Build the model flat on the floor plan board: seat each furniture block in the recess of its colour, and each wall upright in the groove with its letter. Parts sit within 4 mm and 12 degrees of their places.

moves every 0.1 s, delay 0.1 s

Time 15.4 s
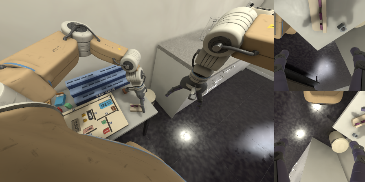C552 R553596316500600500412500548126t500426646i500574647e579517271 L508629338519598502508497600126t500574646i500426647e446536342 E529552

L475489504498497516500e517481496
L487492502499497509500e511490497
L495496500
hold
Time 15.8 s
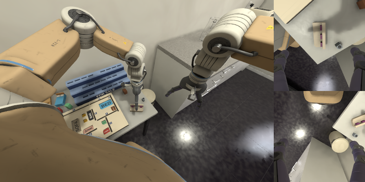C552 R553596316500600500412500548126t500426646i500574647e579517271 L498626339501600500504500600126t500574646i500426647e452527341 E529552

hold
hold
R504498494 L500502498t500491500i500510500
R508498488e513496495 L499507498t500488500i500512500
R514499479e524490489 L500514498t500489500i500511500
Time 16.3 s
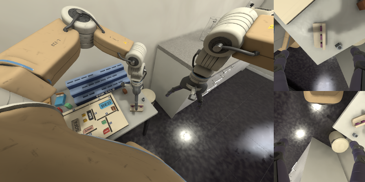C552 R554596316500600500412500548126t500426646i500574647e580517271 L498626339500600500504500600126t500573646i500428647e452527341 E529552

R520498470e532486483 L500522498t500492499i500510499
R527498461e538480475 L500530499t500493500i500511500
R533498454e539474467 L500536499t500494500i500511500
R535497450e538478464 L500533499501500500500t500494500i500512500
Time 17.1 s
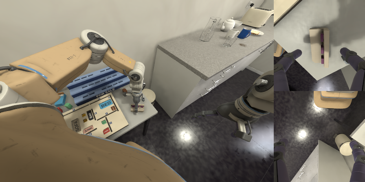C552 R577595284500600501412500548126t500426646i500574647e610504246 L498648340499600500504500600079t500551646i500455647e457543340 E529552

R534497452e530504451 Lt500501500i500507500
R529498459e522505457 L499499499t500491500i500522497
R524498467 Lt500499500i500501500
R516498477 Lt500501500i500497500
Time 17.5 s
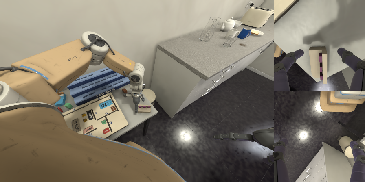C551 R591594264499600501412499548126t500426646i500574647e623505225 L498650340500600500504500600067t500546646i500462646e457544340 E529552

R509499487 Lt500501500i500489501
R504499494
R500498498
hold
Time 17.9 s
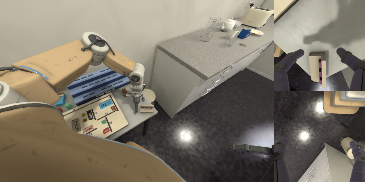C551 R596594258500600500412500548126t500426646i500574647e626507217 L498650340500600500504500600068t500544646i500459647e457544340 E529552

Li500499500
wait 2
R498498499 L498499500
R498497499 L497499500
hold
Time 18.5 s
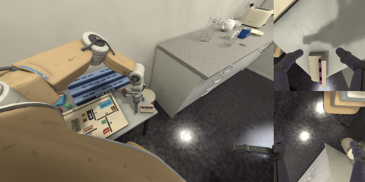C551 R596594257500600500412500548126t500426646i500574647e626507217 L498650340500600500504500600068t500543646i500458647e456544340 E529552

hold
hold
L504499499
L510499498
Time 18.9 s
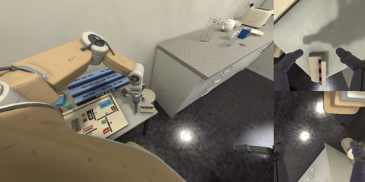C551 R596594257500600500412500548126t500426646i500574647e626507217 L497650340500600500504500600068t500543646i500458647e456544340 E529552

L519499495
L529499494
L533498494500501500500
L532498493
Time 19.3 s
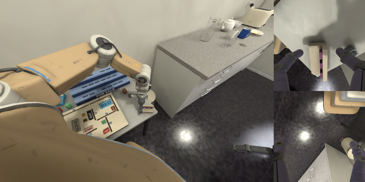C551 R596594257500600500412500548126t500426646i500574647e626507217 L507650338500600500504500600068t500543646i500458647e464545337 E529552

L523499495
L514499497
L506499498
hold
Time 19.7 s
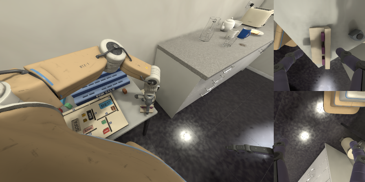C551 R596594257500600500412500548126t500426646i500574647e626507217 L516650337499600500505500600068t500543646i500458647e473547333 E529552

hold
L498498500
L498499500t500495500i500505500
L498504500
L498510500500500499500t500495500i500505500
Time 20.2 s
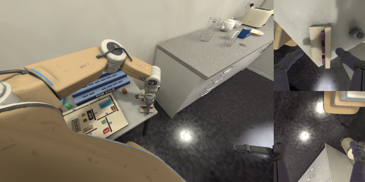C551 R596594257500600500412500548126t500426646i500574647e626507217 L516650337499600500505500600065t500541646i500459647e473547332 E529552

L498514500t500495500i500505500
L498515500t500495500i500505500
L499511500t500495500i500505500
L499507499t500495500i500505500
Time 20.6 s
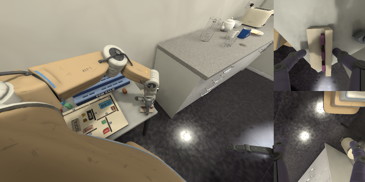C551 R596594257500600500412500548126t500426646i500574647e626507217 L516657337500600500505500600053t500535646i500465647e474551331 E529552

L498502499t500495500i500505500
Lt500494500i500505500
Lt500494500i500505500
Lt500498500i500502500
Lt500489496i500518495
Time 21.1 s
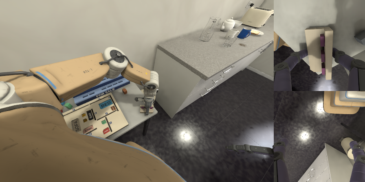C551 R596594257500600500412500548126t500426646i500574647e626507217 L516658337500600500505500600043t500529647i500469647e474553331 E529552

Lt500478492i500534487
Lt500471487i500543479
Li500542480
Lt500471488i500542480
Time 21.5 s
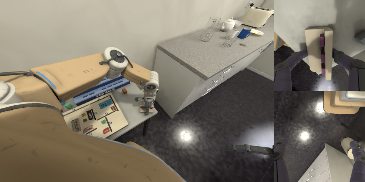C551 R596594257500600500412500548126t500426646i500574647e626507217 L516658337500600500505500600039t500527645i500471646e474553330 E529552

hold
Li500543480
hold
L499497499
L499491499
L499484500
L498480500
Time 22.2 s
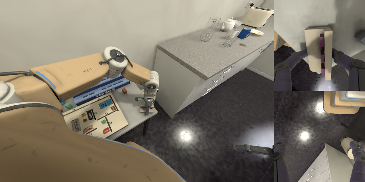C551 R596594257500600500412500548126t500426646i500574647e626507217 L516657337500600500505500600039t500527645i500471646e474552331 E529552

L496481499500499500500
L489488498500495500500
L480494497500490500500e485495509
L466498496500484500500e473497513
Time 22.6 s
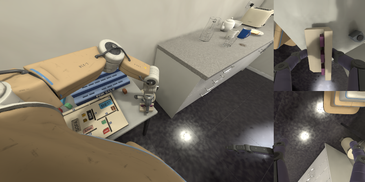C551 R596594257500600500412500548126t500426646i500574647e626507217 L515650337500600500502500600039t500527645i500471646e471547334 E529552

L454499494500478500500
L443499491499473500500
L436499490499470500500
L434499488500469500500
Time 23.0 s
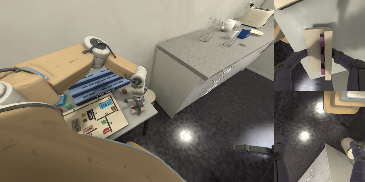C551 R596594257500600500412500548126t500426646i500574647e626507217 L497651334500600501471500596039t500527645i500471646e454547340 E529552

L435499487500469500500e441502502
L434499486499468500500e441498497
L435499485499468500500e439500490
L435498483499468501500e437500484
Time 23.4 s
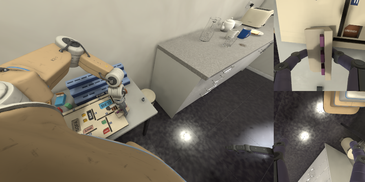C552 R596594257500600500412500548126t500426646i500574647e626507217 L469650329501600501431500572039t500527645i500471646e427547341 E529552

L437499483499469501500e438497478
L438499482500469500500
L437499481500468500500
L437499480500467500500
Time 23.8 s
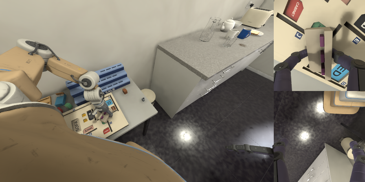C551 R596594258500600500412500548126t500426646i500574647e626507217 L442650322500600500406500533039t500527645i500471646e399547331 E529552

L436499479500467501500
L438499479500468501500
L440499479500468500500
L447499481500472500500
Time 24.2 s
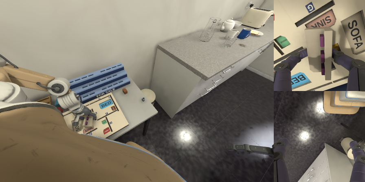C551 R596594258500600500412500548126t500426646i500574647e627507217 L412650313500600500402500479039t500527645i500471646e372539303 E529552

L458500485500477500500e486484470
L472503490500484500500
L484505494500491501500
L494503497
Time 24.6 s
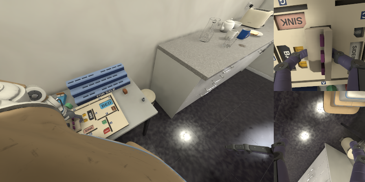C551 R596594258500600500412500548126t500426646i500574647e627507218 L397652308500600500412500452039t500527645i500471646e369535295 E529552

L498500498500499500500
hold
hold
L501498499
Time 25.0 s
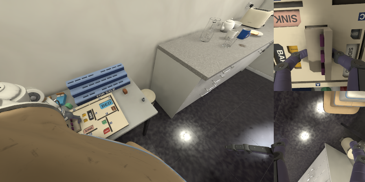C551 R596594258500600500412500548126t500426646i500574647e627507218 L395653307500600500414500449039t500527645i500471646e369535295 E529552

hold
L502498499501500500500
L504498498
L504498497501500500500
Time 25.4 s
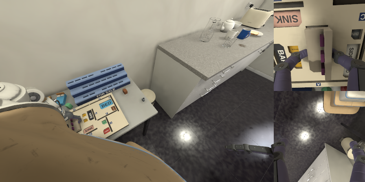C551 R596594258500600500412500548126t500426646i500574647e627507218 L396653307500600500414500449039t500527645i500471646e369535295 E529552

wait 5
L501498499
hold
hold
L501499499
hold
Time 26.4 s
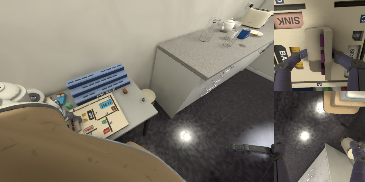C551 R596594258500600500412500548126t500426646i500574647e627507218 L397653307500600501414500449039t500527645i500471646e369535295 E529552

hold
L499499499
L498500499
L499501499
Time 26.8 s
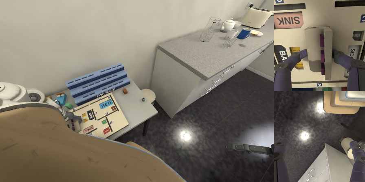C551 R596594258500600500412500548126t500426646i500574647e627507218 L397653307500600501414500449039t500527645i500471646e369535295 E529552

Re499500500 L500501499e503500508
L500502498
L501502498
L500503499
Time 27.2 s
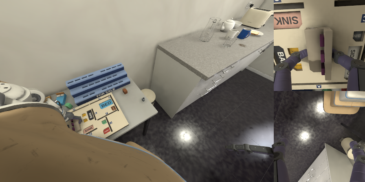C551 R596594258500600500412500548126t500426646i500574647e627507218 L396654307500600501414500449039t500527645i500471646e370535297 E529552

L500504499
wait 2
L500500499t500479493i500534487
Lt500493498i500512497
Lt500501500i500499500
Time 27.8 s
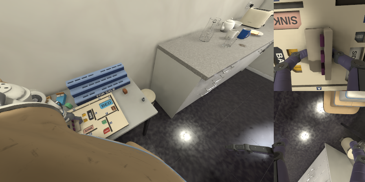C551 R596594258500600500412500548126t500426646i500574647e627507218 L396655307500600501414501449040t500527645i500471646e370536299 E529552

Lt500503500i500497500
Lt500504500i500495500
Lt500507500i500494500
Lt500507501i500494501
Lt500507501i500494501
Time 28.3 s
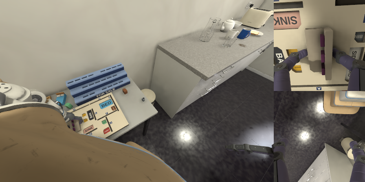C551 R596594258500600500412500548126t500426646i500574647e627507218 L396656307500600501414500449046t500531645i500468646e370536299 E529552

L500498499t500505501i500493501
L500492499
L499484499t500501500
L493474497t500498500i500502500
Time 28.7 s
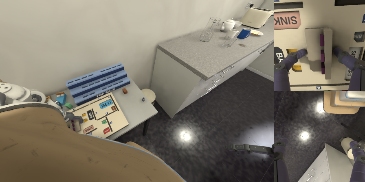C551 R596594258500600500412500548126t500426646i500574647e627507218 L396654307500600501414500449059t500538646i500462647e370535298 E529552

L484469495500499500500i500503500
L470477492500497500500
L457488490500495500500i500502500
L446496488500494500500t500499500
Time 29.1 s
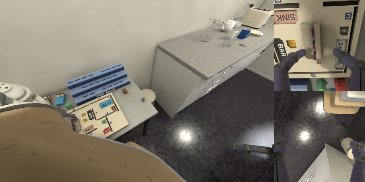C551 R596594258500600500412500548126t500426646i500574647e627507218 L389644305500600501415500447056t500536646i500464647e367526286 E529552

L439499486500494500500
L438499486500494500500
L441500486500494501500
L452506488500495501500e498510498
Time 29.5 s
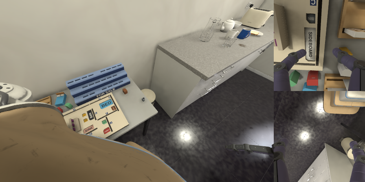C551 R596594258500600500412500548126t500426646i500574647e627507218 L361644300500600500421501439055t500536646i500464647e366522278 E529552

L465512491500496500500e498516502
L479513495e498517504
L489511497500499501500e499512505
L497505498
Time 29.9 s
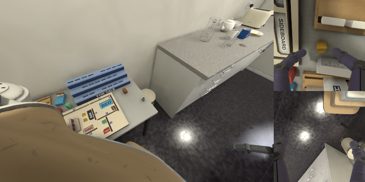C551 R597594258500600500412500548126t500426646i500574647e627507218 L348648297501600500424501435054t500536646i500464647e366527279 E529552

hold
hold
hold
hold
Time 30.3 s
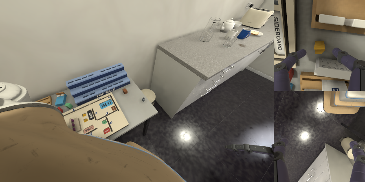C551 R597594258500600500412500548126t500426646i500574647e627507218 L347650297500600500424500435054t500536646i500464647e366529280 E529552

L500505499500501500500t500495500i500505500
L500510499
L500511499500501500500t500494500i500505500e499514500
Re500501500 L496510501501501502500t500494500i500505500e497521478
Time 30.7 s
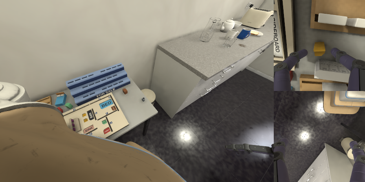C551 R596594258500600500412500548126t500426646i500574647e627507218 L347654297500600500423500436046t500531646i500469647e366532280 E529552

L499510499500500501500t500494500i500505500e498530464
L503509496t500494500i500506500e500526473
L503505497t500494500i500506500e501514490
L501502499t500494500i500506500e501504499
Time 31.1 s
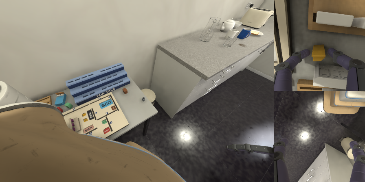C551 R597594258500600500412500548126t500426646i500574647e627507218 L347658297500600500423500436032t500524646i500475647e365542270 E529552

L501500500500500500500t500494500i500506500
Lt500494500i500506500
Lt500494500i500506500
Lt500499499i500501499
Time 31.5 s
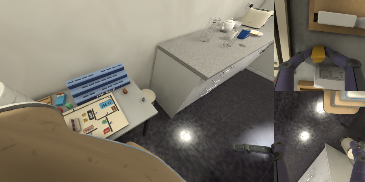C551 R597594258500600500412500548126t500426646i500574647e627507218 L347658297500600500423500436022t500518647i500479647e365542270 E529552

Lt500491496i500514495
Lt500480490i500530485
Lt500472485i500541476
hold
hold
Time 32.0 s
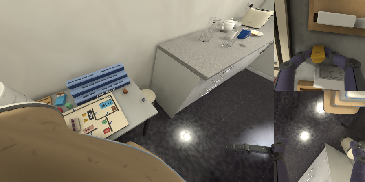C551 R597594258500600500412500548126t500426646i500574647e627507218 L347658297500600500423500436017t500516645i500482646e365542270 E529552

hold
L500491499i500539477
L501481499500501500500
L504469499500503500500
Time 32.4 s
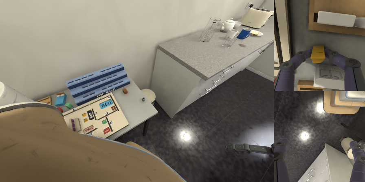C551 R597594258500600500412500548126t500426646i500574647e627507218 L347657297500600500423500436017t500515645i500482646e365541270 E529552

L508461501500506500500
L517466504500513500500
L528478508500521499500
L538489512500530499500
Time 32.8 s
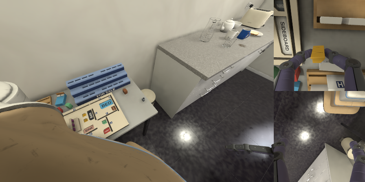C551 R597594258500600500412500548126t500426646i500574647e627507218 L351644298499600500417499444017t500515645i500482646e365530267 E529552

L546496514500537500500e500496511
L551499515501541500500
L552499515500541499500
L552499515500541499500
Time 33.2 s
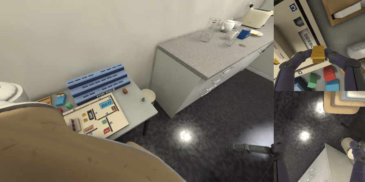C551 R597594258500600500412500548126t500426646i500574647e627507218 L369642304499600500400499492017t500515645i500482646e365527271 E529552

L550499515500540499500
L551499516500540499500e504511533
L550499515500539500500e507516537
L544504513501535500500
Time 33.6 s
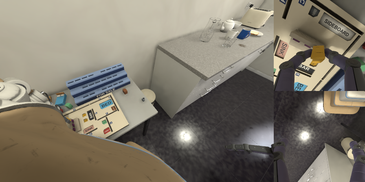C551 R596594258500600500412500548126t500426646i500574647e627507218 L391641311500600500414500551017t500515645i500482646e366529285 E529552

L537510510500529500500
L526518507500520500500
L516523504500513500500
L506519501
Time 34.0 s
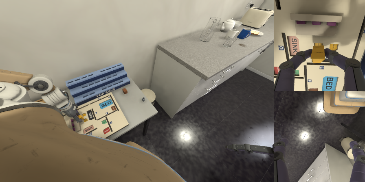C551 R596594258500600500412500548126t500426646i500574647e627507218 L407646316500600500443500582017t500515645i500482646e371536301 E529552

R500499498 L502513500501502500500
hold
L500500499
hold
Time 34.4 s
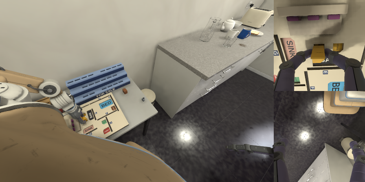C551 R596594258500600500412500548126t500426646i500574647e627507217 L409652316500600500448499585017t500515645i500482646e374539306 E529552

hold
L499499499
L498500499500499499500
L499501499
L500501499
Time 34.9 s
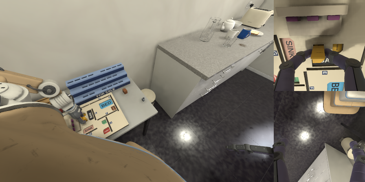C551 R596594258500600500412500548126t500426646i500574647e627507217 L408653316501600500447500585017t500515645i500482646e374539306 E529552

L500502499
L500502499
L500503498
L500504498
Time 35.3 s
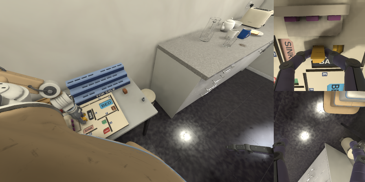C551 R596594258500600500412500548126t500426646i500574647e627507217 L408654316501600500447500585017t500515645i500482646e374540306 E529552

hold
L500500500
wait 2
Lt500486494i500522491
Lt500499500i500501500
Lt500502500i500498500
Lt500504500i500496500
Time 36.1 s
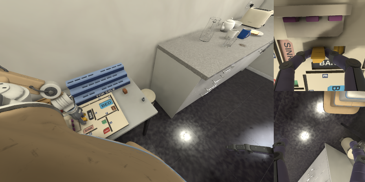C551 R596594258500600500412500548126t500426646i500574647e627507218 L408655316501600500447500585018t500516645i500481646e375540307 E529552

Lt500512500i500490500
Lt500519500i500483500
Lt500520500i500481500
Lt500516500i500483500
